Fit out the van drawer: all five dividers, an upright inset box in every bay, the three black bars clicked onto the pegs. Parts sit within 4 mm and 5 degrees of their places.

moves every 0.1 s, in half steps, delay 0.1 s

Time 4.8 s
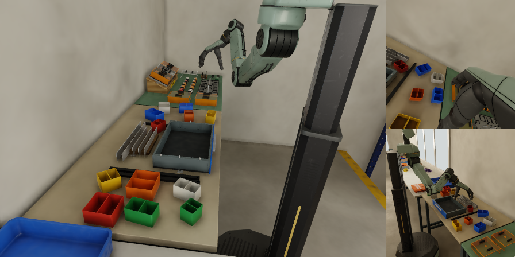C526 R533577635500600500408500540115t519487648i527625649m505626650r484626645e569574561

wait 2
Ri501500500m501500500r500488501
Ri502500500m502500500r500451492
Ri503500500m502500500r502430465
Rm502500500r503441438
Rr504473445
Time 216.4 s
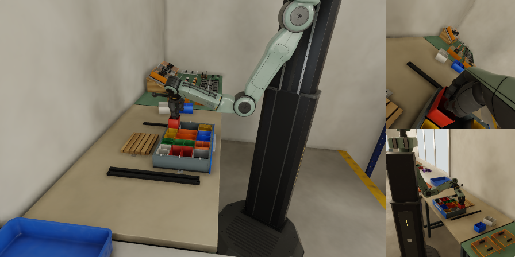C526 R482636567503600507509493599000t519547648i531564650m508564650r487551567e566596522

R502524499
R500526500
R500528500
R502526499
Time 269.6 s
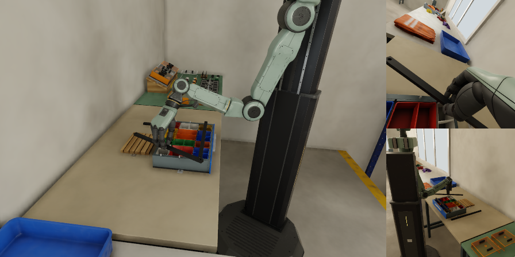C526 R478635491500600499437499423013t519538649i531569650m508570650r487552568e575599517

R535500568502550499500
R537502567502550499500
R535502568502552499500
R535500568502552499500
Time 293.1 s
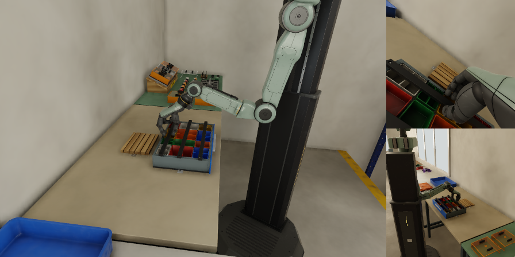C526 R477641532500600498401501511024t519534649i531578650m508578650r487549579e590603520

R516482498503502501500
R525490498
R530500496502500499500
R525512498
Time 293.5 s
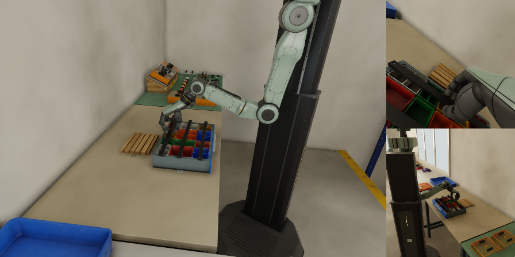C526 R481638531500600499401500511024t519534649i531578650m508578650r487548580e593603519

R512528498
R504538499
R506552500
R508558499i500503501m500503501
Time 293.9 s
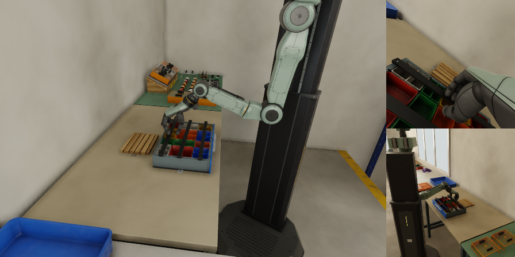C526 R483640531497600499401497511021t519534649i531575649m508575649r487548580e597603518

Rm500505502
R513556500i500506503m500507503
Ri500507503
Ri500508504m501508504
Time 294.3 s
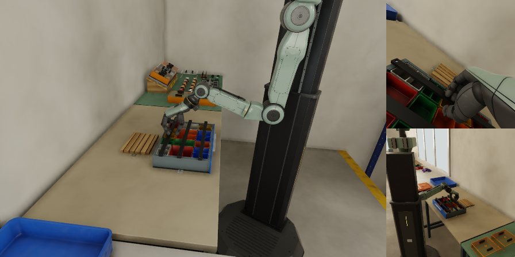C526 R482640531494600499401494511020t519535649i530574648m508573647r487548580e598603518

R508536499500500489500i501509504m501509504
R504502499499500496500i501509504m501510505
R488486507i501509503m501509504
R470486523501500491500i500505502
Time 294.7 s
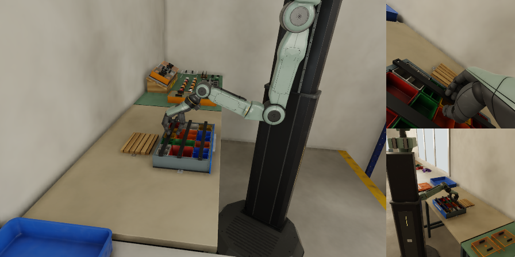C526 R483639531494600498401494511027t519535649i531581651m508580651r487548580e599604518

R473498527502500489500i500497499m500499499
R488516513502500493500i500494498m499495498
R499522503i500495498m499494498
R502520499
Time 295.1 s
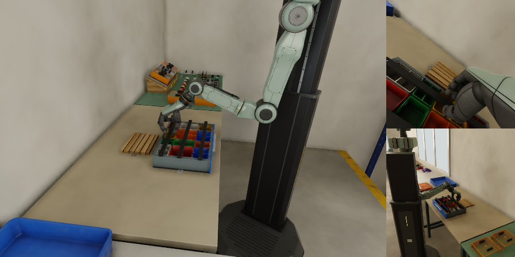C526 R479641535500600499401500511026t519535649i531579650m508580651r487548580e592603520

R500512500
hold
hold
hold
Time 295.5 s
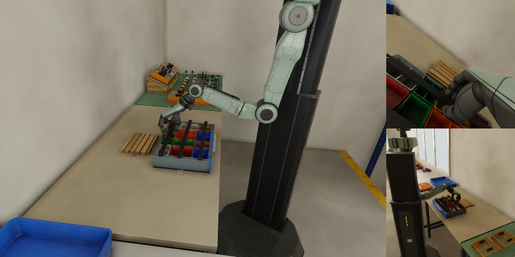C526 R479643535500600499401500511024t519535649i531578650m508578650r487548580e592603520

Rt500501500i500498500m500497500
Rt500504500i500495500m500494500
Ri500495500
Rt500504500i500494500m500494500
Rt500504500i500494500m500499499
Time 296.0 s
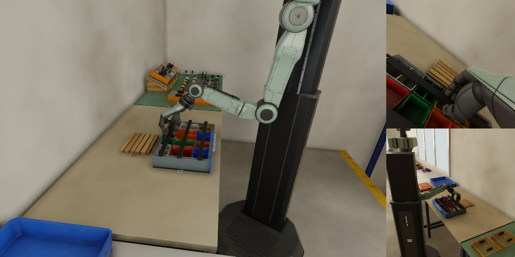C526 R479643535500600500401500511017t519537649i531574650m508574651r487548580e592603520

Rt500502499i499498499m500497498
Rt501508497i499496498m500495497r500500498
Rt501513496i498494497m500492497r500500496
Rt501514496i499492497m500492497
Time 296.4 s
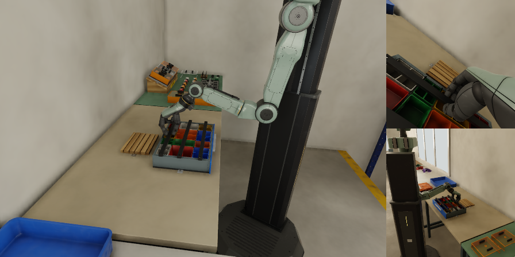C526 R479643535500600500401500511015t519539648i531573650m508573650r487548579e592603520

R502498499r500500496
R502494499r500500497
Rm499492497r500500497
Rr500501497
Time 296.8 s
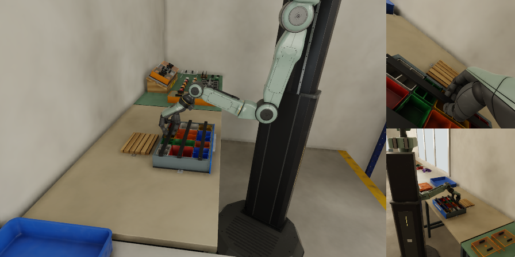C526 R479643535500600500401500511013t520540648i531572650m509572650r487549574e592603519

hold
Rr500501497
Rt501510497i499494498m500494497
Rt500503499i500498499m500498499r500499500
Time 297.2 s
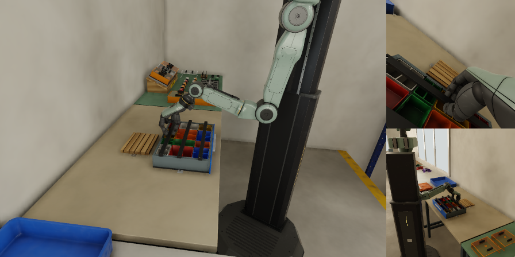C526 R479643535500600500401500511013t519540648i531572650m508572650r487550571e592603519

Rt500499500i500501500m500501500r500499502
hold
Rt500499500i500501500m500501500
Rt500499500
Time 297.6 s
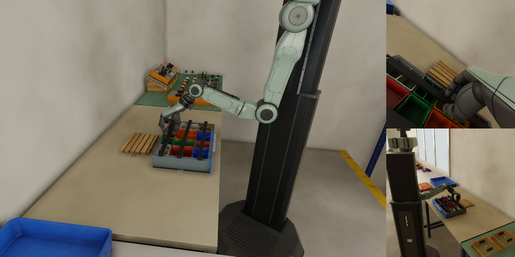C526 R479642535500600500401500511017t519539648i531574650m508574651r487549572e592603519

Rt500497500i500503500m500503500
hold
Rm500503500r500500501
Rr500500504
R500496500t500499500r500500506
